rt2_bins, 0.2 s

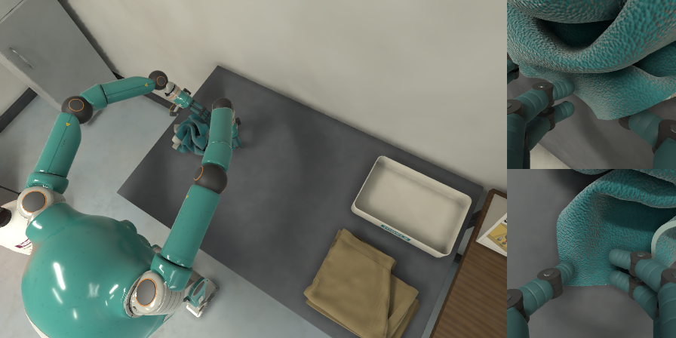R 652 -37 19, 0 0 -100, 54 84 0, 32, tips 0 -25 145, 12 24 146, -12 24 146. L 682 134 30, 13 -57 -81, 10 82 -56, 30, tips 0 24 146, 12 -24 146, -12 -24 146. Base. Camera 236 -533 1170, 28 29 -92, 53 -84 -10

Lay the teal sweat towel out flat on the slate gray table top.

0 128 128 128 128 128 128 208 128 130 128 128 127 128 128 126 128 129 128 130 128 128 128 211 128 125 128 128 131 128 128 130 128 128 128 128
